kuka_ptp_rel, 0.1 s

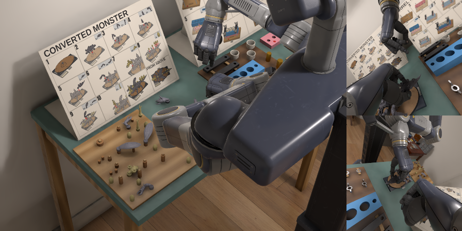R joints 29 63 -51 43 78 -107 -111, 532 -230 115, 0 0 -100, -50 87 0, 0, tips 21 44 81, 17 48 125, 6 43 74, -10 40 67, -23 38 60. L joints -23 53 -83 70 2 -89 99, 440 -171 65, 24 1 -97, -97 -4 -24, 13, tips 16 -27 124, 16 -66 125, 7 -45 63, -10 -43 56, -22 -41 51. Torso joints 648. Base. Camera -402 787 1345, 50 -46 -73, -66 -75 1

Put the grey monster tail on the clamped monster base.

L: PTP_REL {A1 0.01, A2 -0.11, A3 -0.04, A4 -0.11, A5 -0.09, A6 0.14, A7 0.08}
L: GRIP(0.0)
